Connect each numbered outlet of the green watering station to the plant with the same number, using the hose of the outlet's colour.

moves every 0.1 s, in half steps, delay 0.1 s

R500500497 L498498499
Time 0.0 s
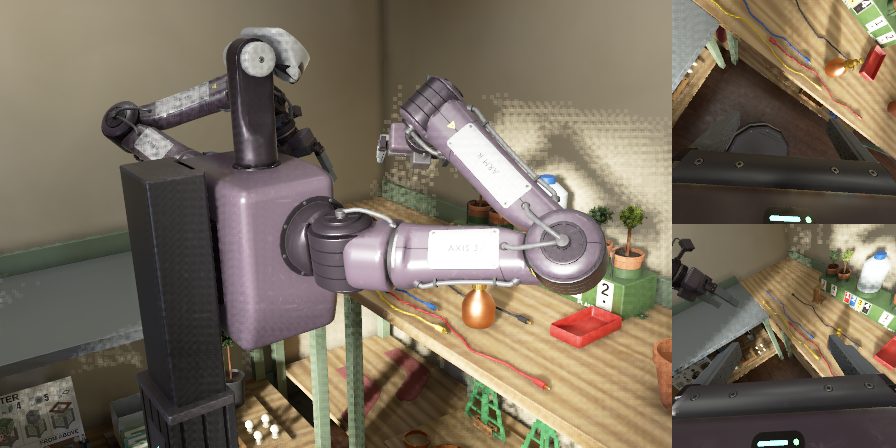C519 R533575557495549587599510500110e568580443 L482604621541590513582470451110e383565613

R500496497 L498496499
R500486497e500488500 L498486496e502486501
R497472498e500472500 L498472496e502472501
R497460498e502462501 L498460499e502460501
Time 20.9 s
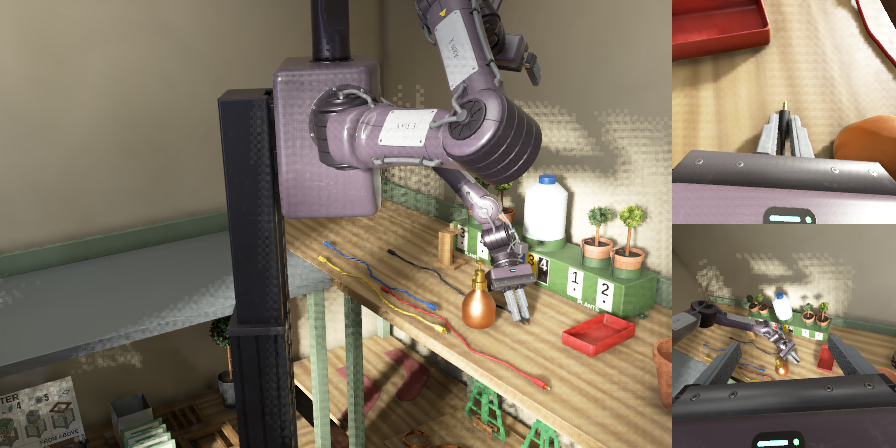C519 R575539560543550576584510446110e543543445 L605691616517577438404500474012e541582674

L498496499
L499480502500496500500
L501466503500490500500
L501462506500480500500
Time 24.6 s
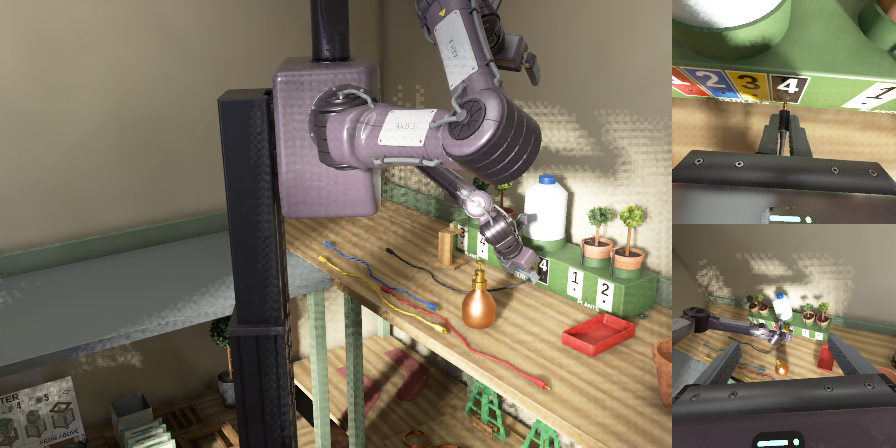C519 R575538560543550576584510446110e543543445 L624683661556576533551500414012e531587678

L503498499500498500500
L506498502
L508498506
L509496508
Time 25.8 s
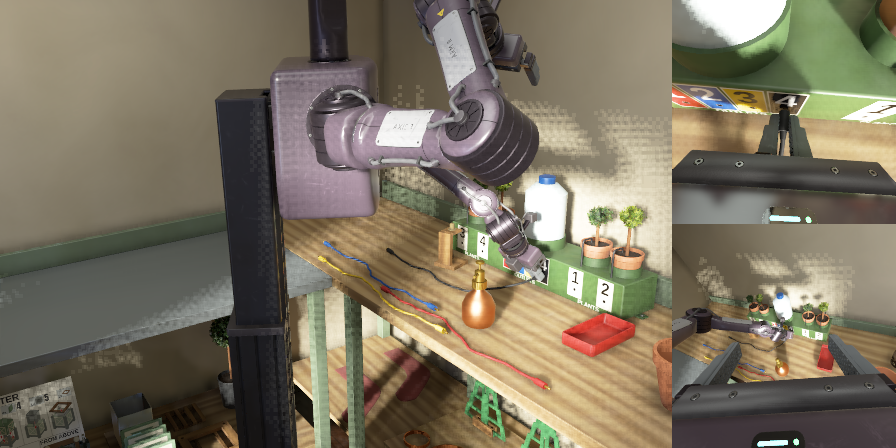C519 R574538559543549576584510446110e543543445 L629683663555576533552500414012e533588676

L532486528
L533486529
L530486527
L518488519503496492500
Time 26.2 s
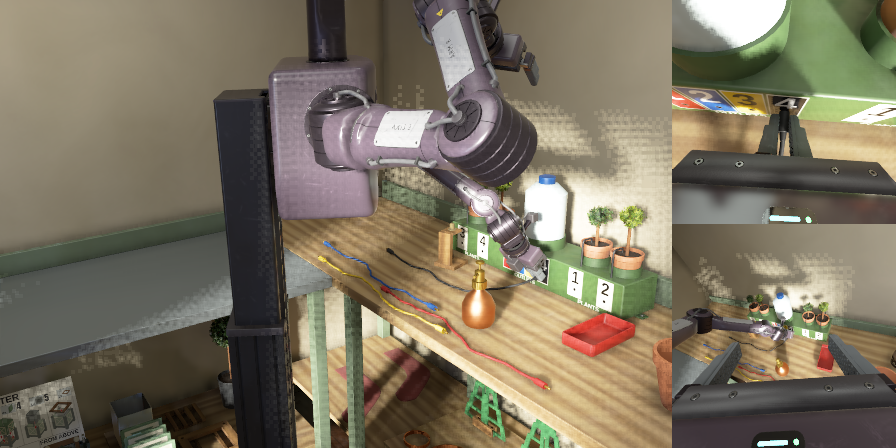C519 R574538559543549576584510446110e543543445 L629683663555577533552500414012e534588675

L506492509501498496500
L497494501501500498500
L489496495500502500500
L489496495
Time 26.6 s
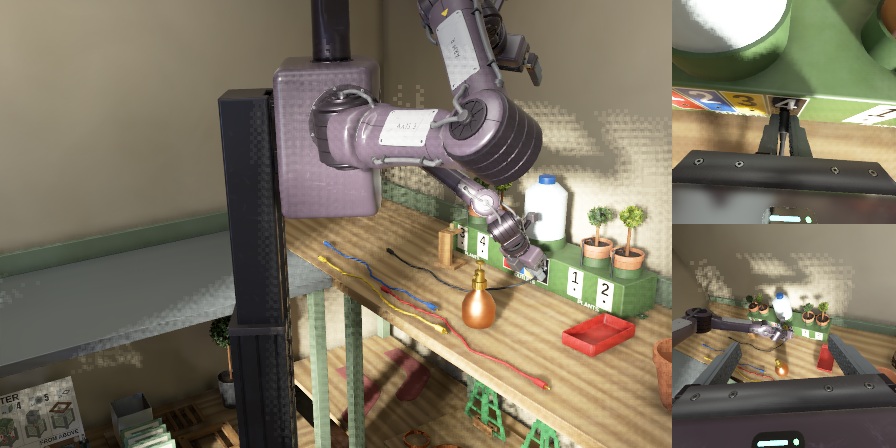C519 R576539560543550576584511446110e543543445 L629683664555577533552500414012e533587676

L490496493
hold
hold
L490498493502500501516
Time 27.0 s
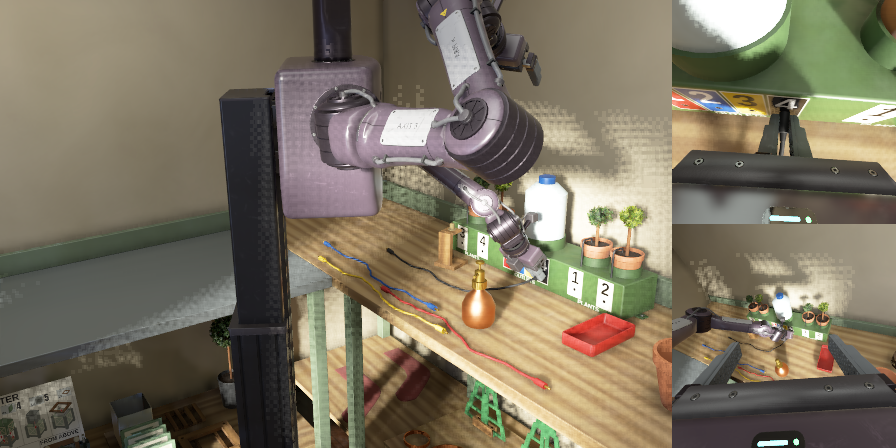C519 R575539560543550576584510446110e543543445 L629683664555577533552500414012e533587676

L492498494
hold
L493498496
hold
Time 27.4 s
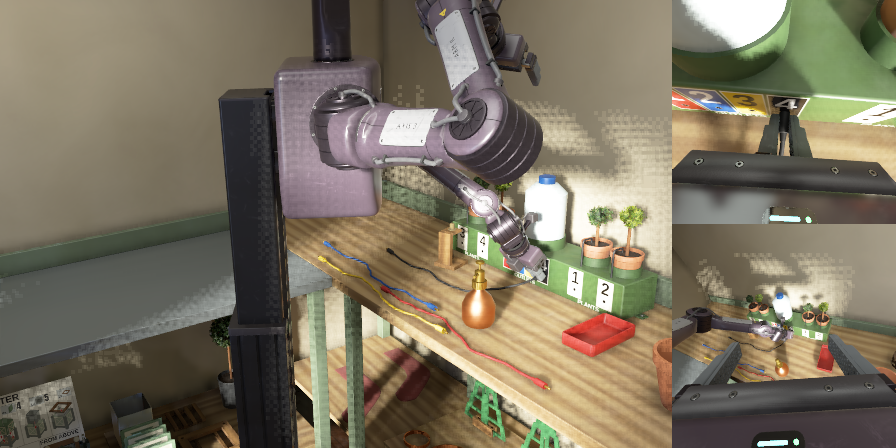C519 R575539560543550576584510446110e543543445 L629684663555577533552500414023e533587676

L496492499
L488480499
L477462502500498500500
L457448517500486500500
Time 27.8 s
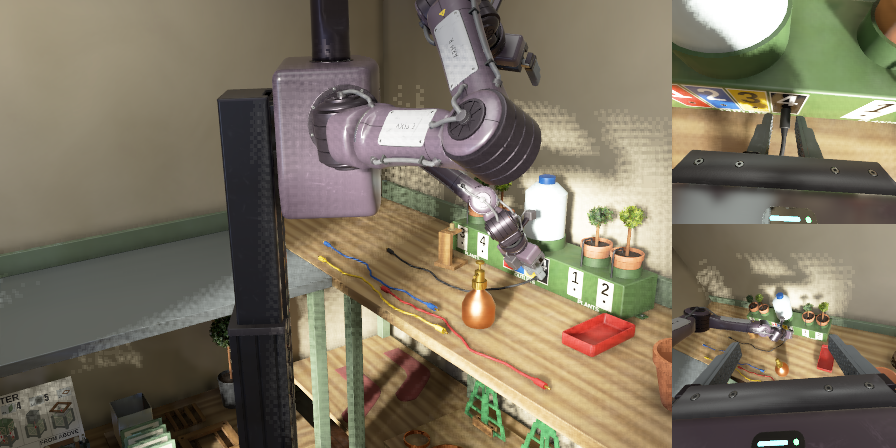C519 R575539560543550576584510446110e543543445 L627681663555577533552500414028e532586677

L439440534500474500500
L424446548500468500500
L418454558500466500500
L416464564500464500500
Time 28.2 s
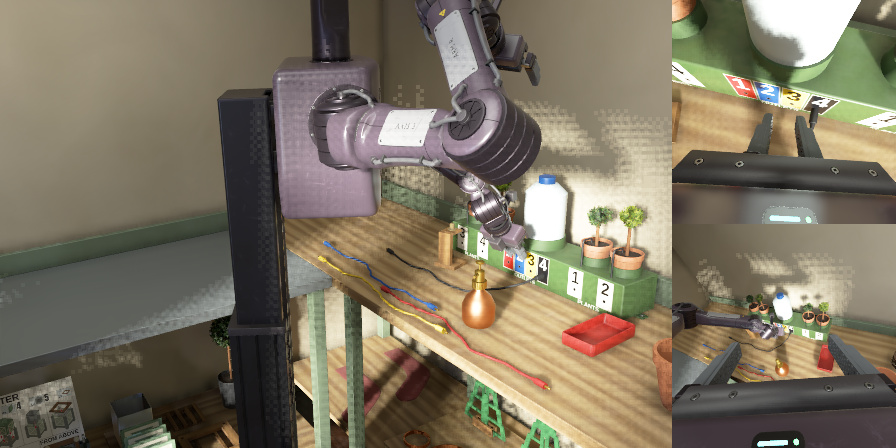C519 R575538560543550576584510446110e543543445 L613669671548577543567500426028e524580684

L417470567500464500500
L416476569500466500500
L414478567500466500500
L414480567500464500500
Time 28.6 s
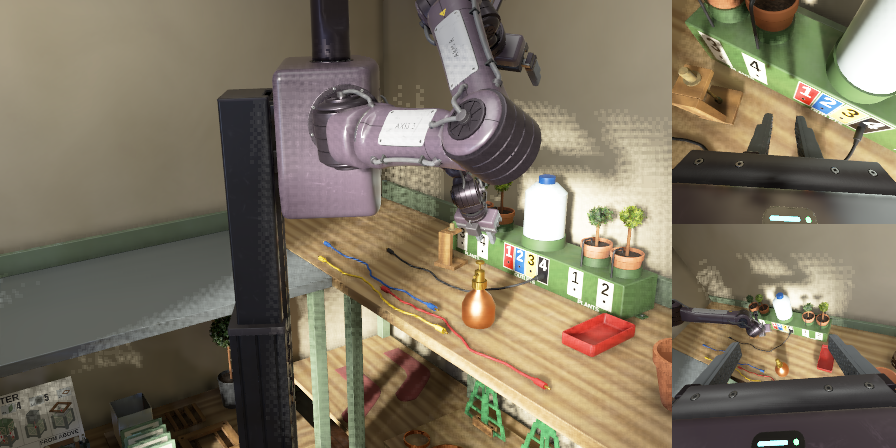C519 R575539560543550576584510446110e543543445 L595663686535577553584500445028e514573690

L414480567502464501500
L414480567502464501500
L415480566500466500500
L413480565499466502500
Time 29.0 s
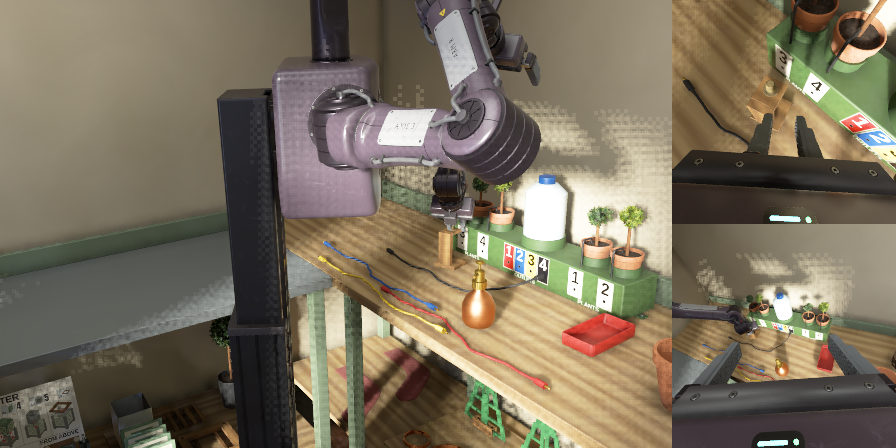C519 R575539560543550576584510446110e543543445 L577659701520577561595500469028e508565693

L415480566500466500500
L414490567500466500500
L414500567502464501500
L418516565502464501500
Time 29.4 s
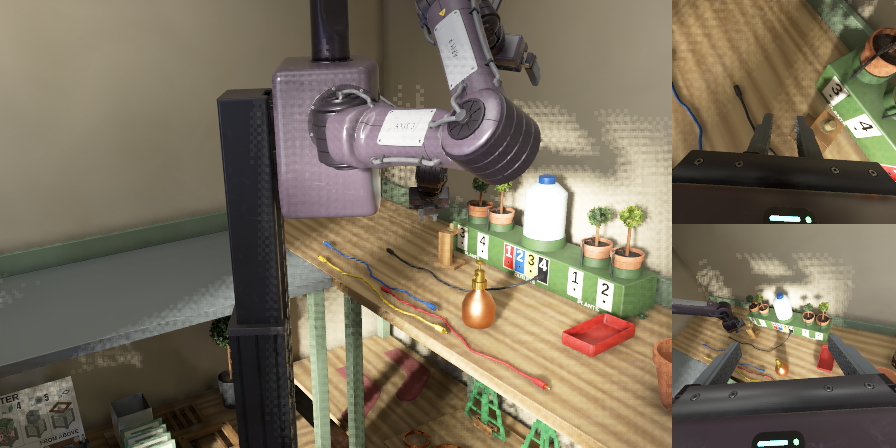C519 R575538560543550576584510446110e543543445 L558656716504577564600500495028e502554694

L423534561500466500500
L432554555500466500500
L442568548500466500500
L458578534500468500500
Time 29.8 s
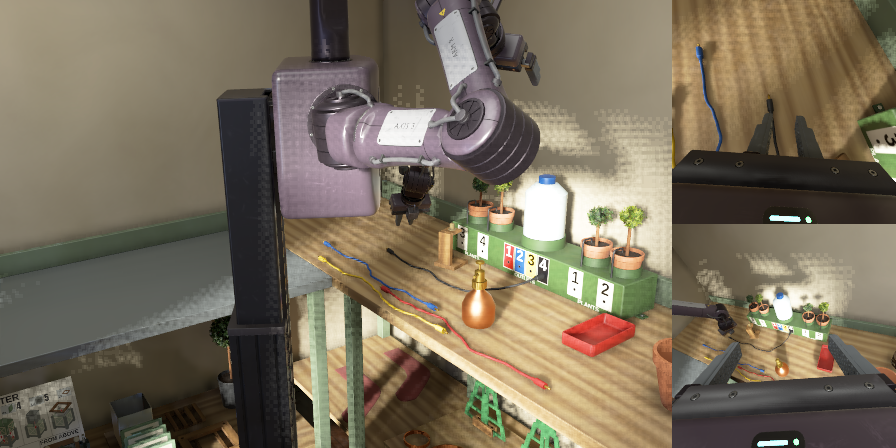C519 R575538560543550576584510446110e543543445 L543666729486577563598500521028e501554694

L469578525500472500500
L483562515500482500500
L491540506500490500500e521538490
L494518501
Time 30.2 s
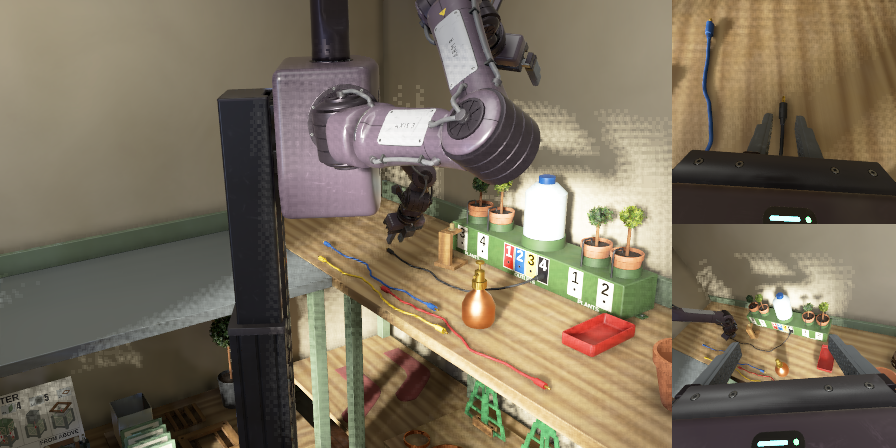C519 R575539560543550576584510446110e543543445 L537681735475577559592500539028e506568692

hold
hold
L498498499
L500500500
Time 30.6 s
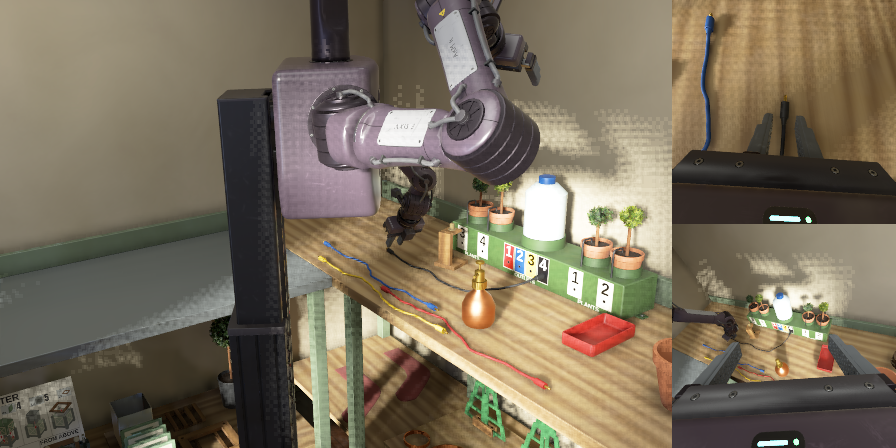C519 R575538560543550576584510446110e543543445 L537683735475577559592500539028e507569692

L496510507
L493520514
L488526518
L488526521
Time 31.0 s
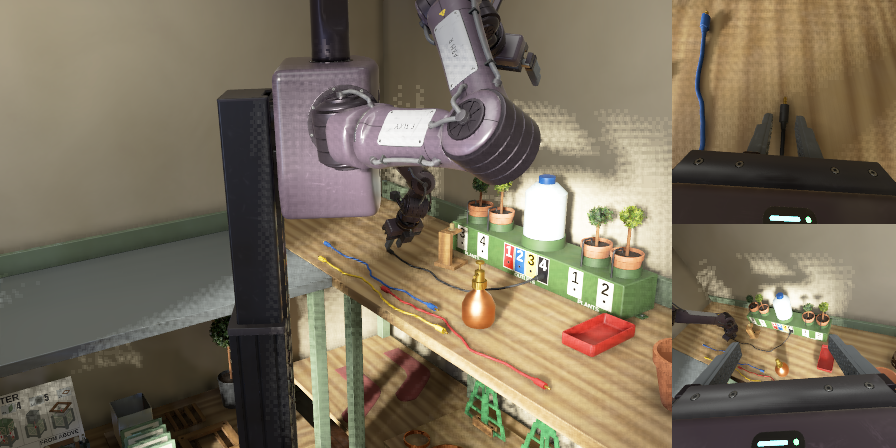C519 R575539560543550576584510446110e543543445 L536686737475577559592500539028e508571691

L491522518
L493514510
L495506504
hold
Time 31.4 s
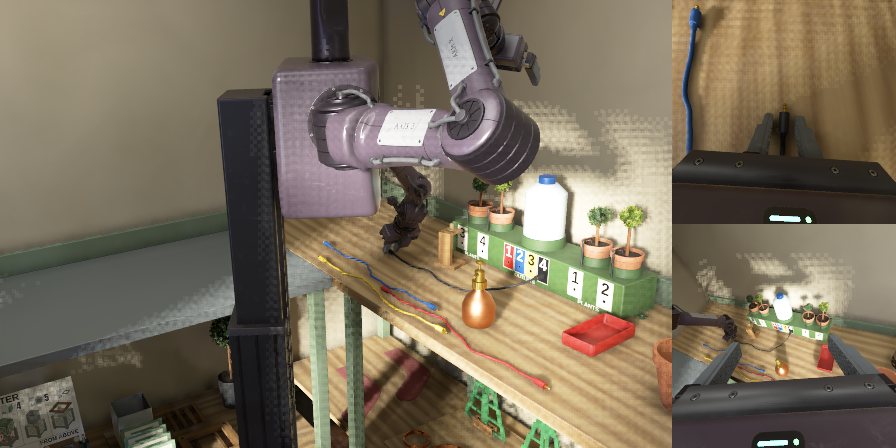C519 R575538560543550576584510446110e543543445 L534691741475577559592500539028e508575690

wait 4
L499496497
hold
hold
hold
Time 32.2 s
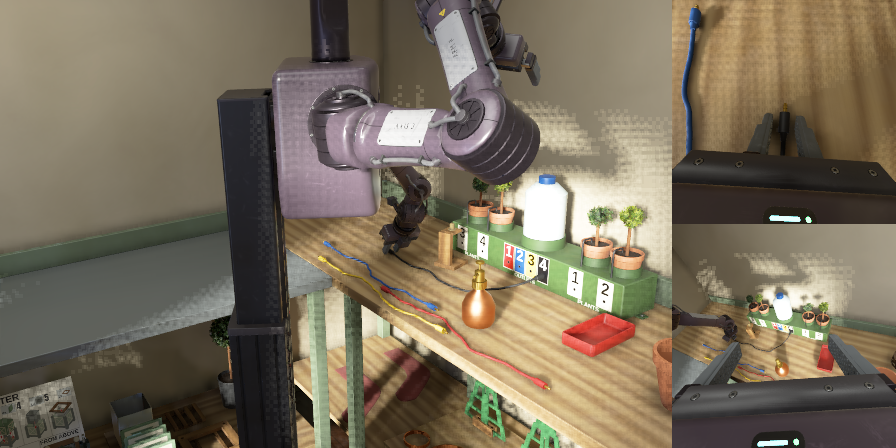C519 R575539560543550576584510446110e543543445 L534691741475577559592500539028e508575690

L498498496500500500472
hold
L498498499
hold
hold
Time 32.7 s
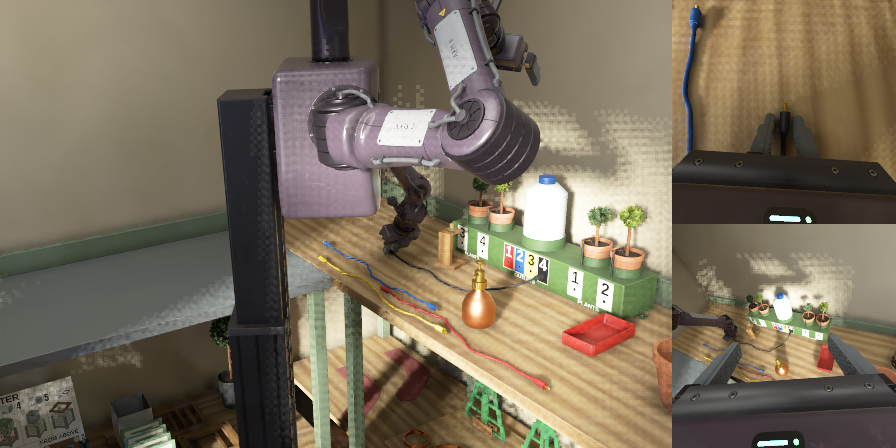C519 R575539560543550576584510446110e543543445 L534691741475577559592500539016e508575690

hold
L498488496
L499468494502502501500
L501448488498510506500
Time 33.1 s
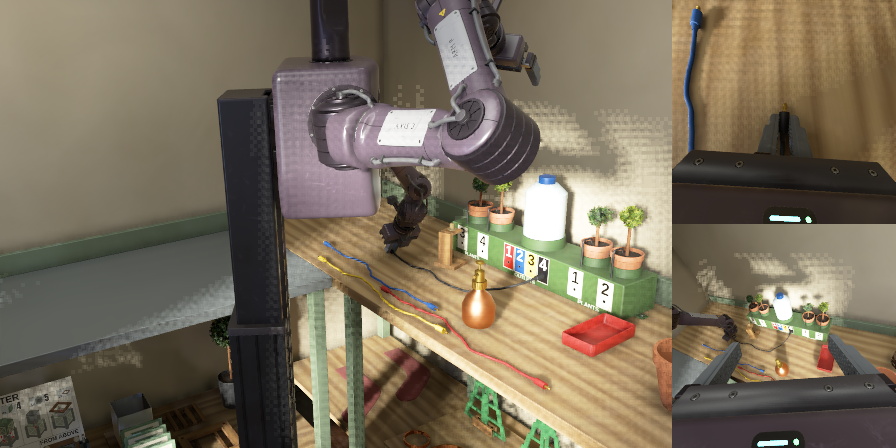C519 R575539560543550576584510446110e543543445 L534689740475577559592500539012e508574690

L503436473495520511500
L506438456496528514500
L511450440496532517500
L513466430498532518500
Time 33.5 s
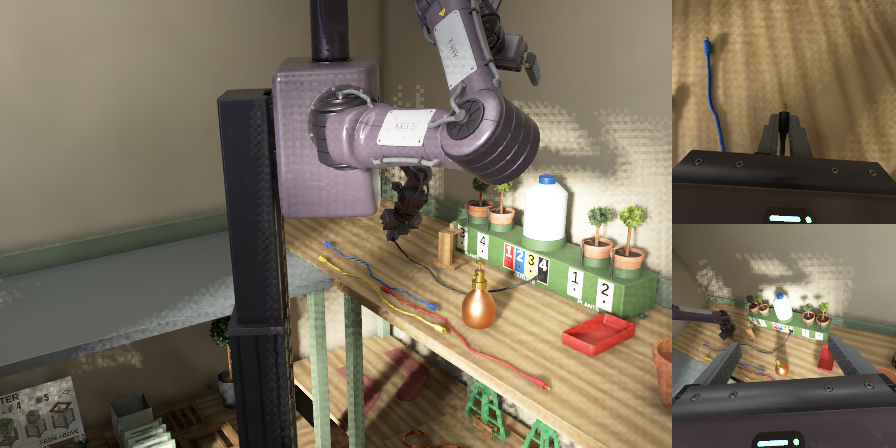C519 R575538560543550576584510446110e543543445 L536677733478576561597509523012e505564693

L513478422498530518500
L516488419499530516500
L517496420501532517500
L523498422502532518500
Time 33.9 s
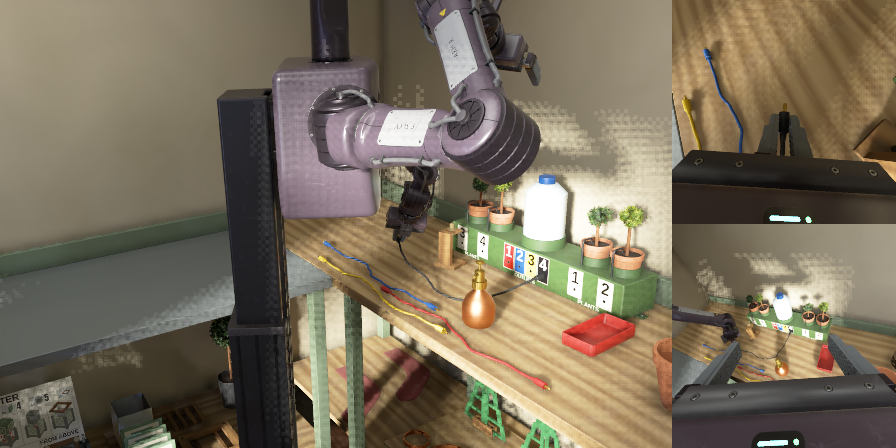C519 R575539560543550576584510446110e543543445 L540673716484575564598522499012e505563693

L534498424502530518500
L535496437503526514500
L528498458503520509500
L522500471500514507500e535514487
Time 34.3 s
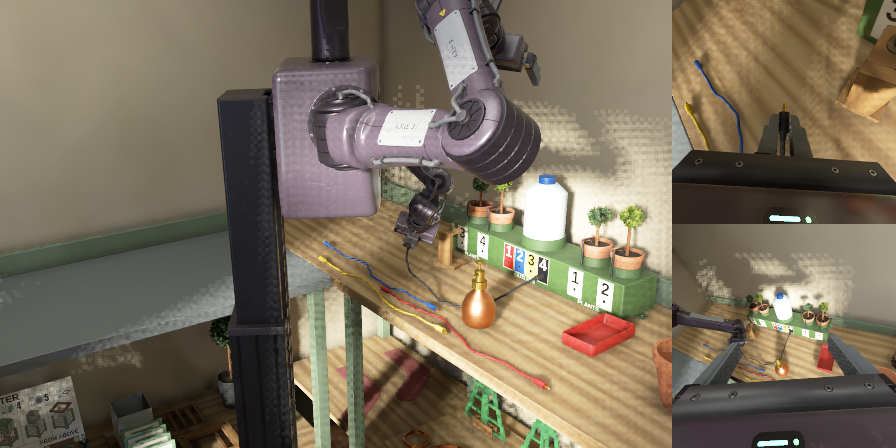C519 R575539560543550576584510446110e543543445 L547672702489572569592534479012e510573691

L519500475500512507500e548500489
L524498475501512506500e560492485
L529500474503514507500e574484482
L542496473505518511500e588482472
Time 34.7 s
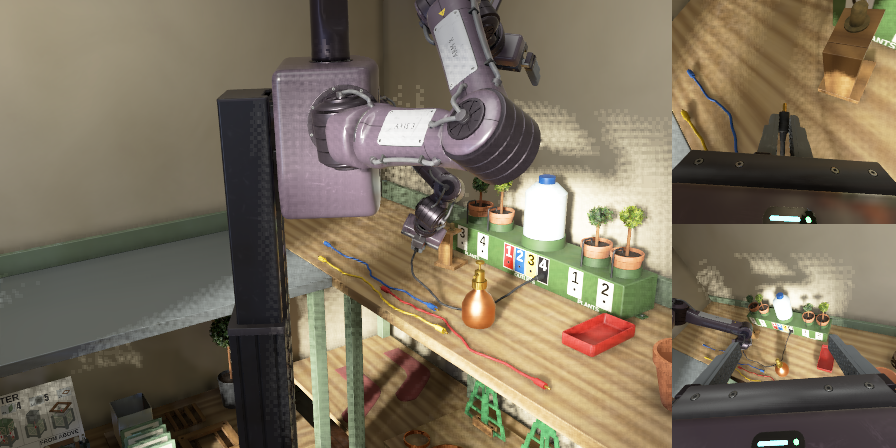C519 R575538560543550576584510446110e543543445 L552673696492571570587539470012e519573688

L552494472507522512500e589486464
L566494474508526513500e584492457
L574498475507530514500e571500456
L578500480509532516500
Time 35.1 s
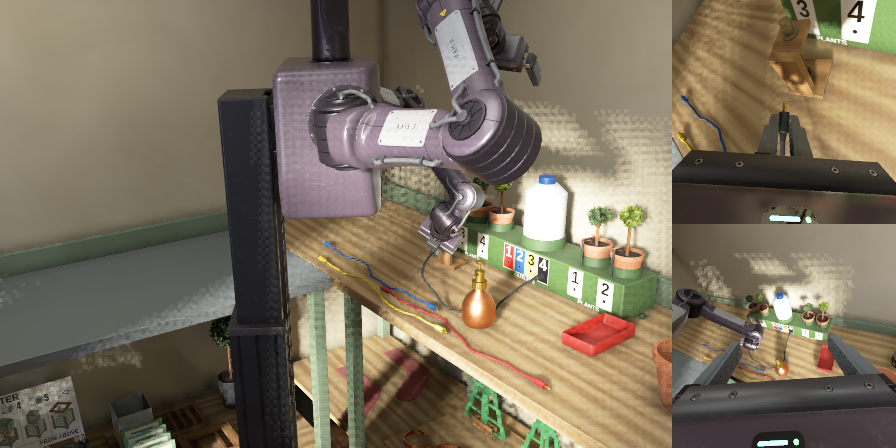C519 R575539560543550576583510446110e543543445 L565672691499567574577548458012e538570681

L580504489510532514500
L575512510511532512500
L563520532511532512500
L548524554512532511500
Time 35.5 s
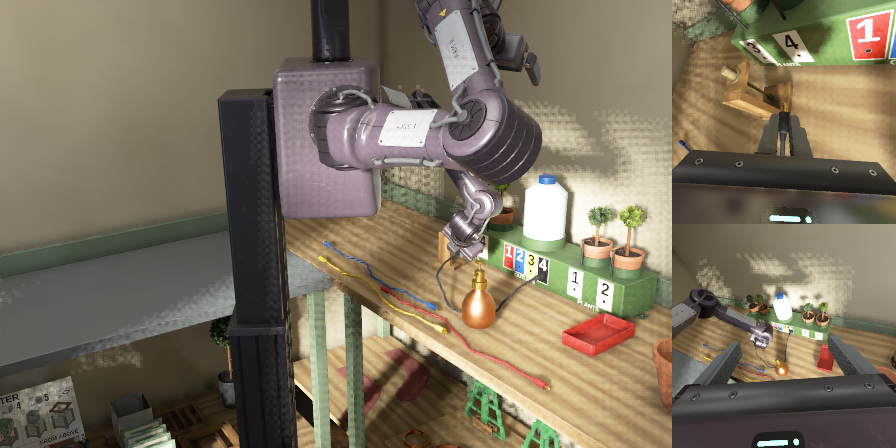C519 R575539560543550576584510446110e543543445 L582675691510562578559560446012e547572673

L538526566511532509500e483502515
L530526566511530509500e475506519
L528522559510526507500e478508514
L525518546508518503500e486510507
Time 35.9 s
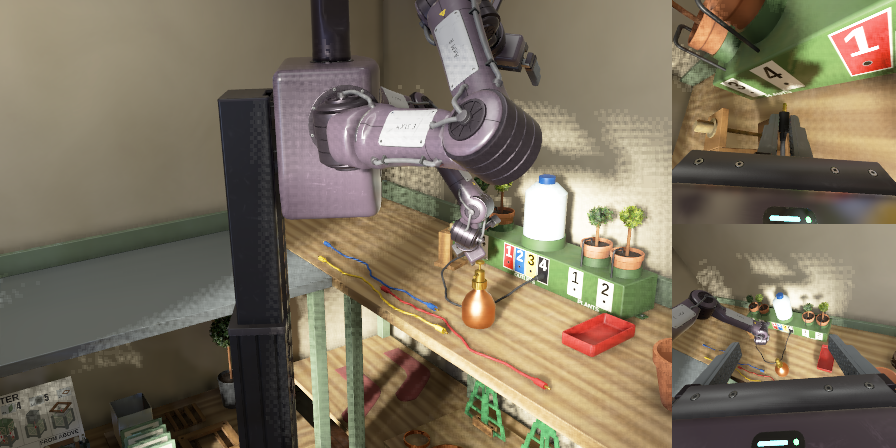C519 R575538560543550576584510446110e543543445 L591680704523556580541569440012e545573674

L515512532e491512503
L506506516500502500500e494508501
hold
hold
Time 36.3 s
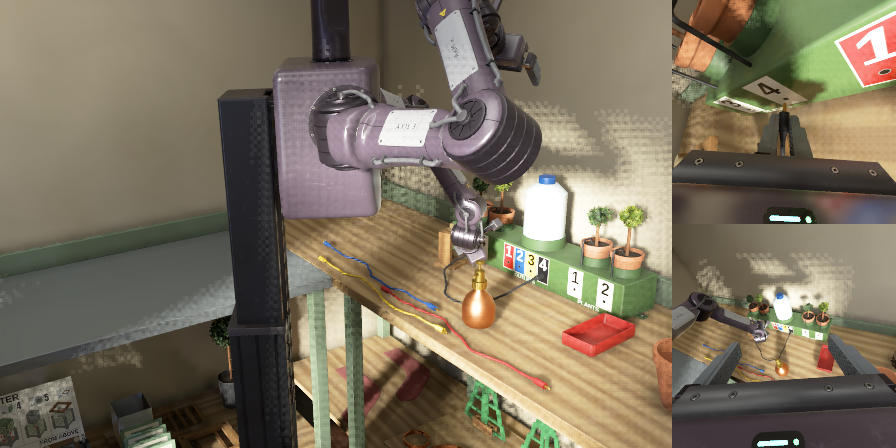C519 R575538560543550576584510446110e543543445 L595683711527554580536571439012e543575676

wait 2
L498498499
hold
L502498501
L503498502
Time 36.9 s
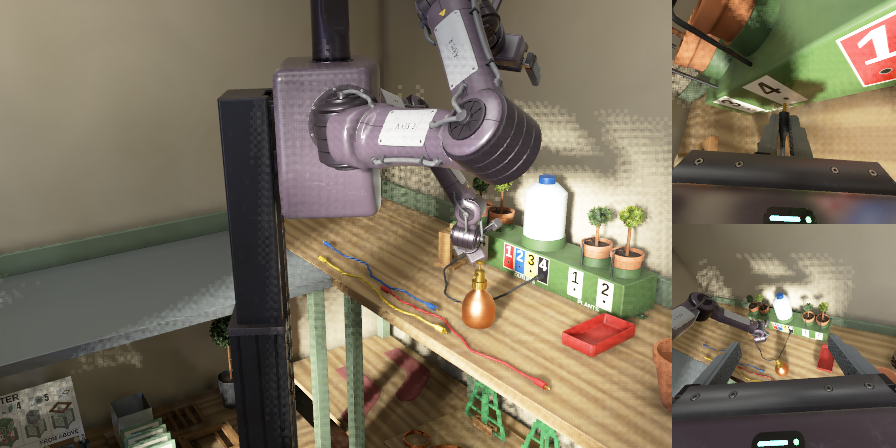C519 R575539560543550576584510446110e543543445 L595683711527554579537571439012e543575676

L505498503
L508498506
L513496506501500498500
L513496506
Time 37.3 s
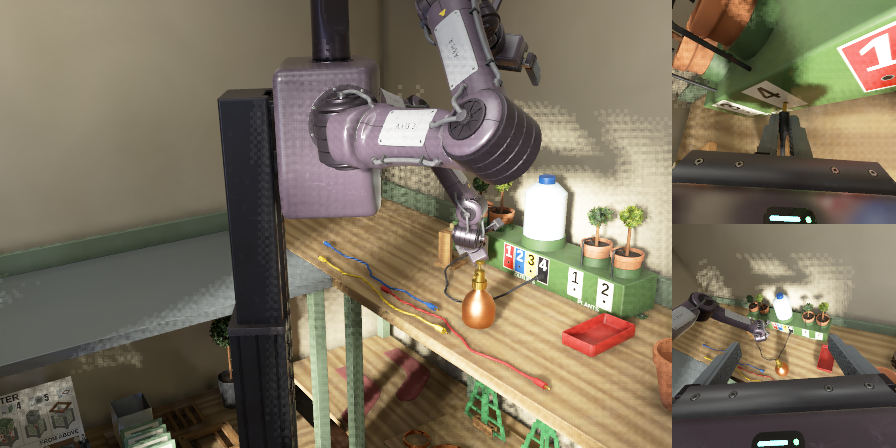C519 R575539560543550576584510446110e543543445 L596683712527554579537571439012e543575675

L516494508501500496500
L521494512
L524492514503502495500
L526492515504502493500
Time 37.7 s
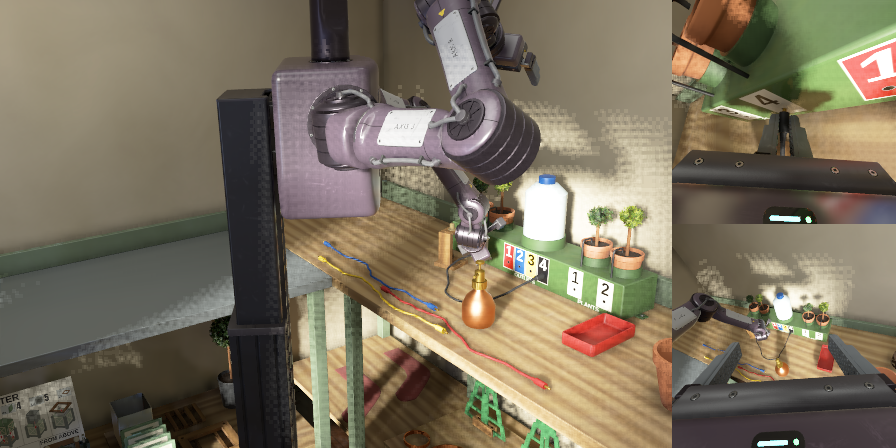C519 R575538560543549576584510446110e543543445 L598684713527555579537570439012e544576674

L531492518504502491500
L535492519
hold
L523492513
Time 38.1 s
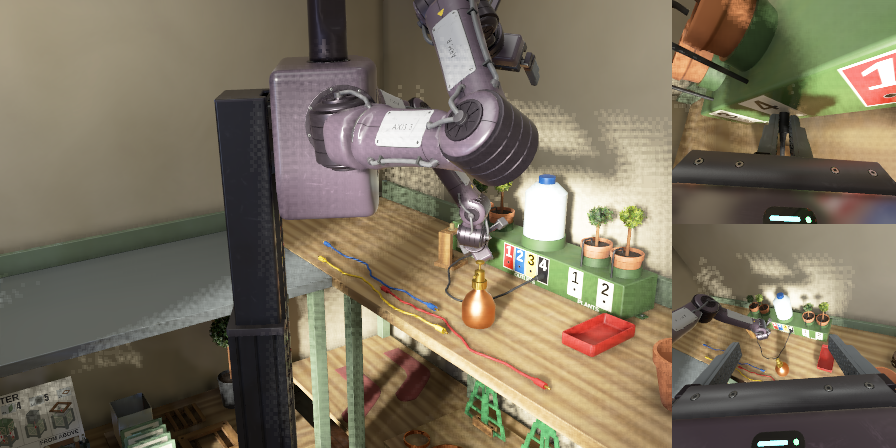C519 R574538560543549576584510446110e543543445 L599684713527554580537571440012e545577673

L514492507502502494500
L503492502501502498500
L495494497500502500500
L492494494500500500500
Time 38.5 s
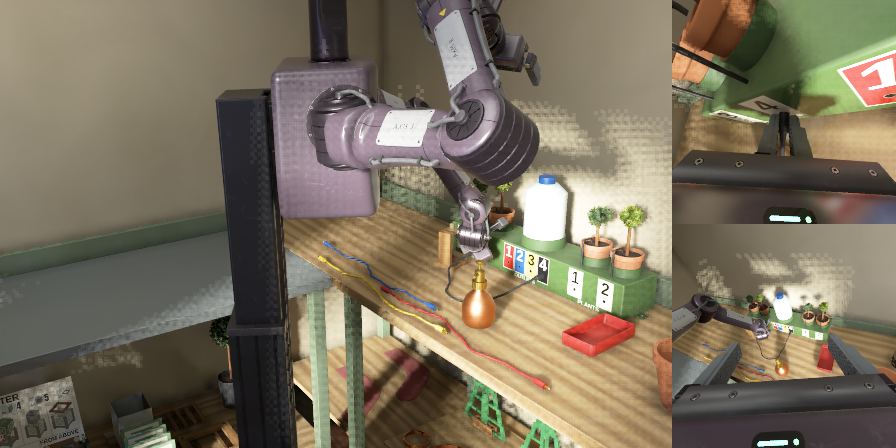C519 R575539560543550576583511446110e543543445 L599684713527554579537571439012e545576674

L493494493
L493494493
hold
hold
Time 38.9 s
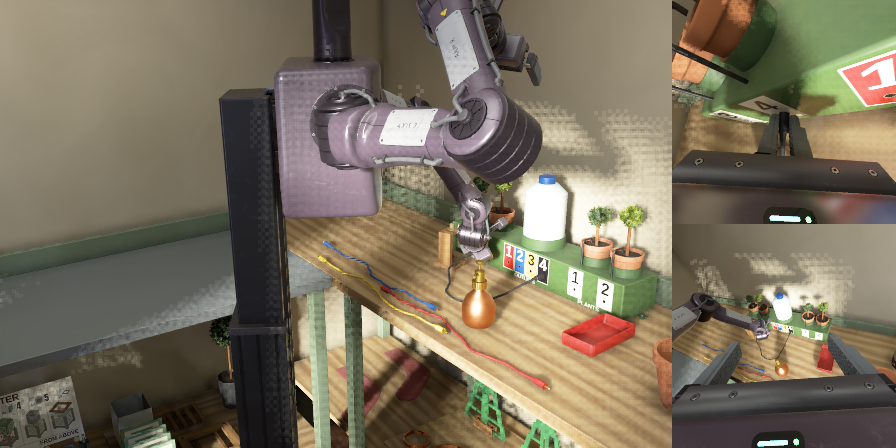C519 R575539561543550575583510446110e543543445 L599684713527555579537570439012e544576674

L493494493502500501516
L493494496
hold
L495494497
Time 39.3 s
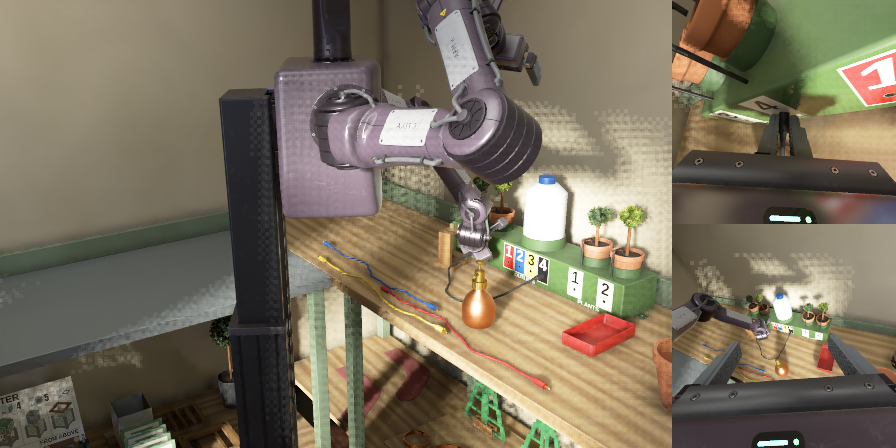C519 R575539560543550576584510446110e542543445 L599684713527554579536571439012e544576674

hold
L501496498500500500500
L499486483498502499500
L496472463497506498500
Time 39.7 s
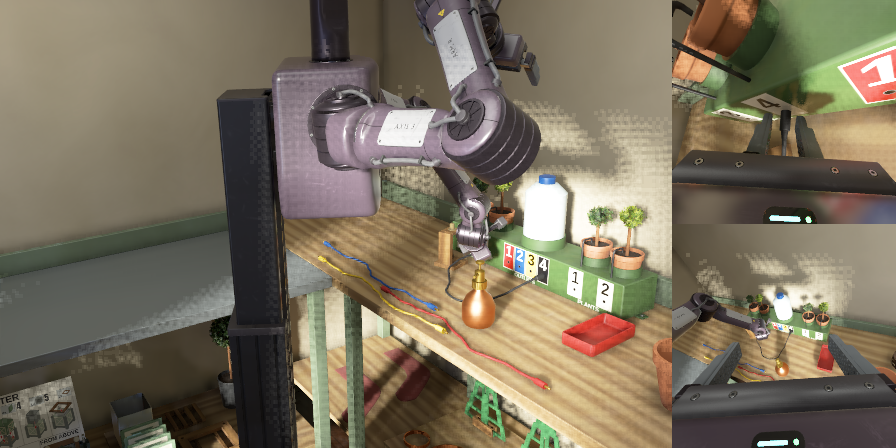C519 R575538560543550576584510446110e543543445 L599683713527554580536571440028e544576674

L492468454492516497500
L490470450489526495500e463454540
L484474448486532496500e448454545
L480480448483534496500e443456541
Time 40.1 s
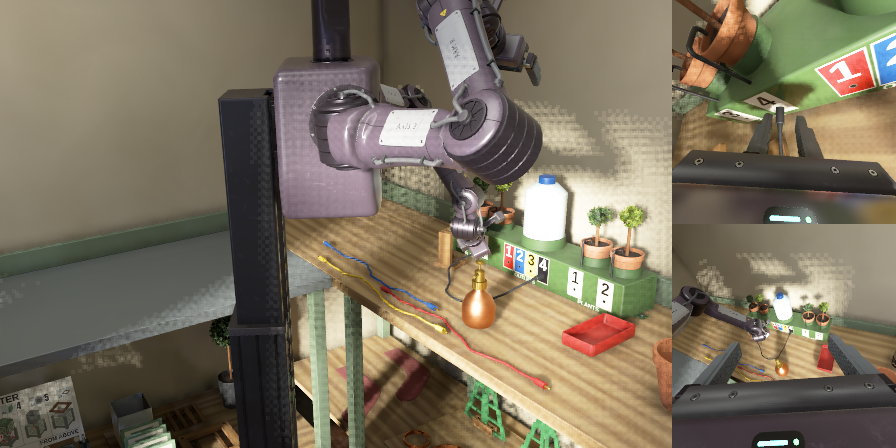C519 R575539560543550576584510446110e543543445 L598677704537558573530566432028e539568681

L475484447483534496500e439464536
L471486447483534496500e433476532
L467490449482534498500e432486526
L466492451482536498500e432492522
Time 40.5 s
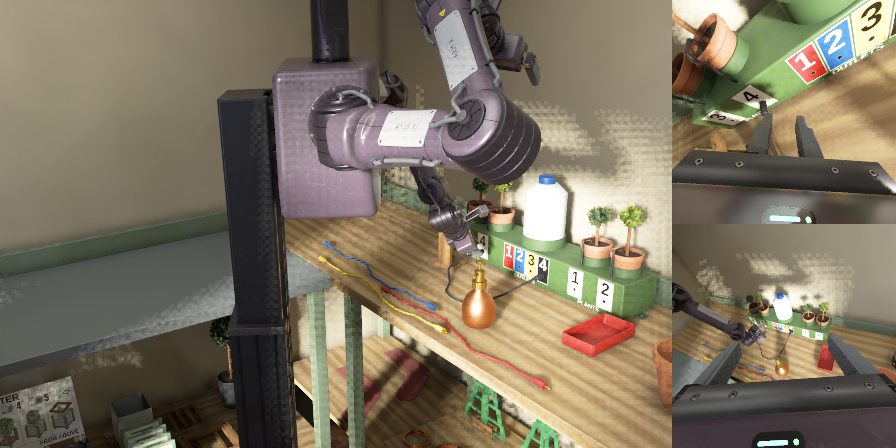C519 R575538560543550576584510446110e543543445 L592673691556566551511555417028e521559691

L461494450484536499500e428498517
L460496452483536501500e426500513
L458498455484534502500e437492508
L456500454483534503500
